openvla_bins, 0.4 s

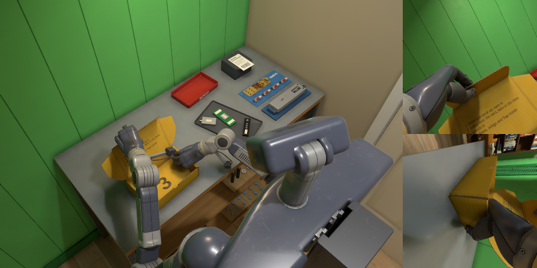R -83 106 1371, -47 5 88, -71 56 -42, 5, tips 12 39 122, 21 58 124, 4 59 124, -13 59 122, -27 60 109. L -242 4 1175, -20 -7 98, 42 90 15, 0, tips 18 -43 123, 21 -55 127, 4 -53 124, -13 -50 123, -28 -49 110. Base. Camera 1147, -1 -64 -77

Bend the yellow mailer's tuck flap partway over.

128 128 128 128 128 128 1 128 128 128 128 128 128 128 128 128 128 128 128 128 128 128 127 137 142 169 95 156 1 128 131 130 129 128 129 128 129 128 128 129 128 128 128 128 128 128 128
